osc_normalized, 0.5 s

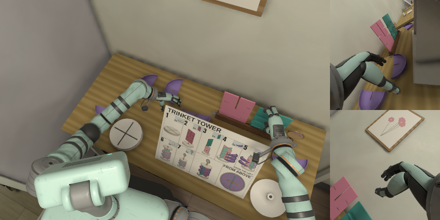R 455 -392 392, 65 17 -74, 72 19 67, 32, tips 13 17 105, 20 61 105, 5 62 105. L 543 -2 112, -8 -27 -96, -49 85 -20, 76, tips 13 5 105, 20 -83 105, 5 -84 106. Base. Camera 1 -215 1222, 42 19 -89, 30 -95 -6

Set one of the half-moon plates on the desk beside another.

[0.000, -0.002, 0.000, 0.000, 0.000, 0.000, 0.20, 0.000, 0.000, 0.000, 0.000, 0.000, 0.000, 0.000, 0.000, 0.000, 0.037, -0.339, -0.399, -0.117, 0.179, 0.314, -0.87, 0.000, 0.000, 0.000, 0.000, 0.000, 0.000, 0.000, 0.000, 0.000, 0.000, 0.000, 0.000]
